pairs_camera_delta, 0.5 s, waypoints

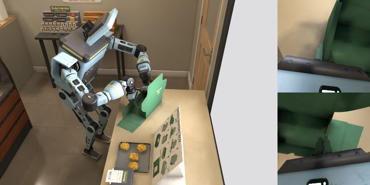R -14 95 1788, 31 83 47, -19 54 -82, 7. L 108 35 1974, 31 85 42, -54 52 -66, 9. Base. Camera 1259, -2 -79 -61

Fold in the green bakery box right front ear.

R: position x=-91 y=-9 z=-15 rotation rx=-9.7 ry=-39.6 rz=-21.2 grip=-7 | L: position x=+0 y=+9 z=+6 rotation rx=-0.7 ry=+0.1 rz=-1.2 grip=-5 | base forward=+0 left=+0 turn_left=+0.0
